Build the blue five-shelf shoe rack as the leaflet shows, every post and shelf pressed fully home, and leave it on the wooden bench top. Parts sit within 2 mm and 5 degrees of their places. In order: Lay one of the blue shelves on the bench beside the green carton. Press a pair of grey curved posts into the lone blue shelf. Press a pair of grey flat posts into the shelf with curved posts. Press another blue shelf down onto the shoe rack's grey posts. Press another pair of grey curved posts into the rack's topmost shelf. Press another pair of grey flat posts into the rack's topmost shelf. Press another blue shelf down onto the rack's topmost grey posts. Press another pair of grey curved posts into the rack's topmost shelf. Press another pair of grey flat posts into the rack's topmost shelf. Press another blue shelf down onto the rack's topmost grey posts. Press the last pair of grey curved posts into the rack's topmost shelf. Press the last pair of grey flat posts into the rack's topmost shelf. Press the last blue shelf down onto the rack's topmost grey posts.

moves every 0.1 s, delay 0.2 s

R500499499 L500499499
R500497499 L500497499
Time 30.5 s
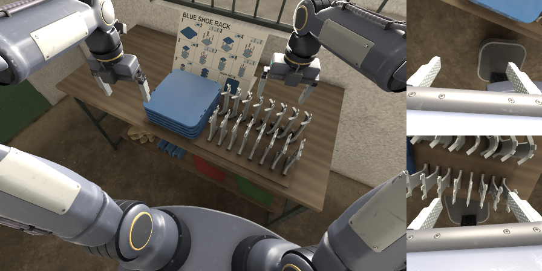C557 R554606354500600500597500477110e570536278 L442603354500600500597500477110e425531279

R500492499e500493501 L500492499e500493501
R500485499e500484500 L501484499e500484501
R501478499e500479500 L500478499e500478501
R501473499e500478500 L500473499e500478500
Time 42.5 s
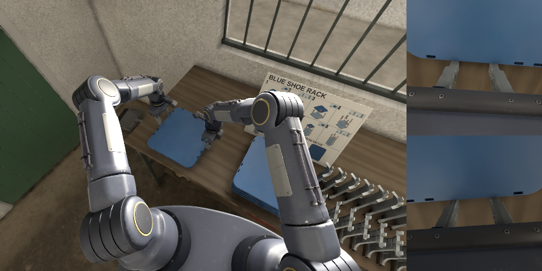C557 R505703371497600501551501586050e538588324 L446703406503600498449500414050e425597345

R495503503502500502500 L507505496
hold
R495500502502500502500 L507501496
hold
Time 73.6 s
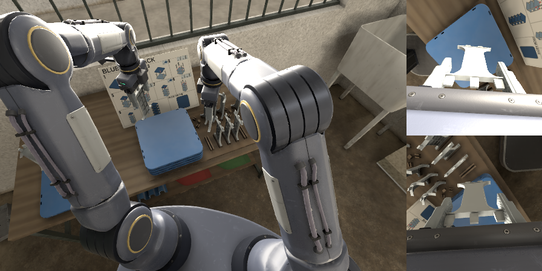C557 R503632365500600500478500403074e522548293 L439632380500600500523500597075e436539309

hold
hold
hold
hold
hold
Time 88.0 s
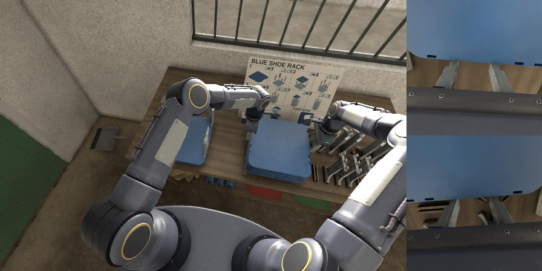C557 R616688360496600501523500597050e606581299 L549688376504600499477500403050e486593342

R484482502 L497482498
R472474505 L485474500
R459472507 L472471502
R449470509 L461469505e461475505
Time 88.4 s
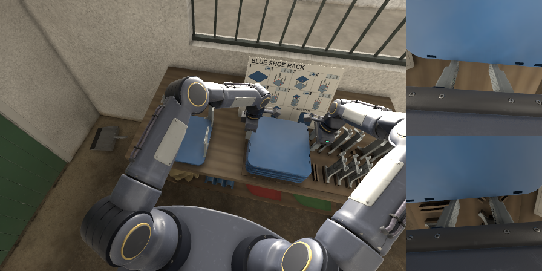C557 R613684360496600501523500597050e603576298 L547683376503600499477500403050e482588342

R443470510 L456469506
R441470511 L454469507
R440470511 L453470507
R440472512 L452472508
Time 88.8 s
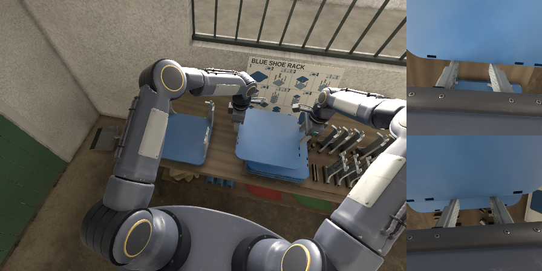C557 R593670365496600500523500597050e595566300 L526670381504600500477500403050e465576342

R438473513 L451473509
R438477514500499502500 L451477509
R437480514 L449480510
R436486514 L449486510
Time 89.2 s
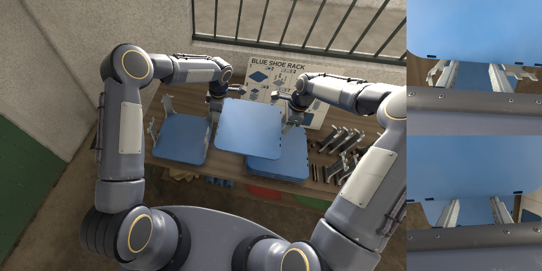C557 R573661369496600500523501597050e584561303 L507661385504600500477500403050e448567339

R435491514 L447490510
R435497513 L447497509498500498500e467503495
R434500513 L447501509e468506495
R434502512 L447503508499500499500e471506495
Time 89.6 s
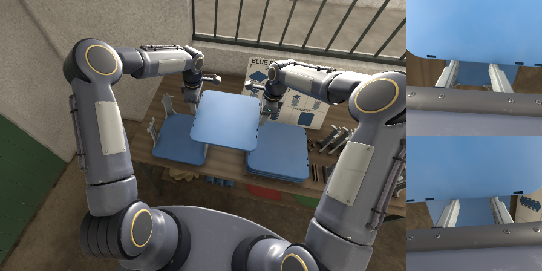C557 R550657375496600500522501597050e571562310 L483656391504600499478500403051e434565335

R434503510 L447504507
R435503508 L448504505
R438503507 L451503504
R450501505 L463501503
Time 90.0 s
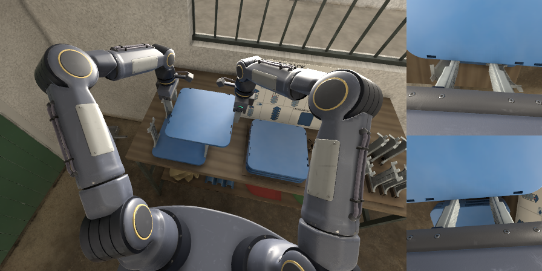C557 R525659380496600499522501598050e556568316 L458659395504600499478499402051e422567332

R461499504 L474500501
R477498502 L490499499
hold
hold
